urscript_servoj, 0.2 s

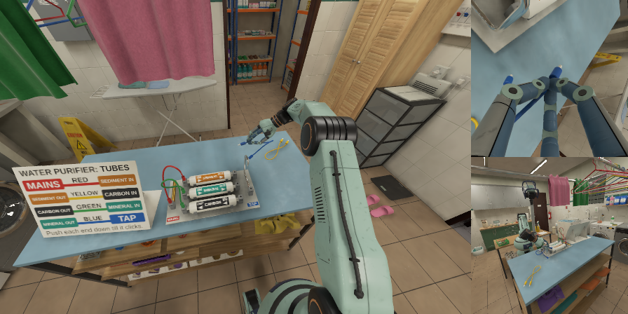R joints 16 53 55 49 81 -60, 648 -4 162, 9 72 -68, 85 30 43, 0, tips 0 -7 147, 3 3 147, -8 6 147. Torso joints 294. Base. Head -12 46. Camera 50 194 687, 68 -14 -72, -20 -98 0
servoj([0.2847, 0.9234, 0.9541, 0.8485, 1.4116, -1.0495])
rq_move(255)
set_thumb([0.000, -0.007, 0.147])
set_index([0.003, 0.003, 0.147])
set_middle([-0.008, 0.006, 0.147])
set_torso([0.294])
set_base([0.000, 0.000, 0.0000])
set_head([-0.2014, 0.7998])

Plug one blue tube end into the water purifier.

rq_move(233)
set_thumb([0.000, 0.010, 0.137])
set_index([-0.016, -0.009, 0.131])
set_middle([0.012, -0.007, 0.133])
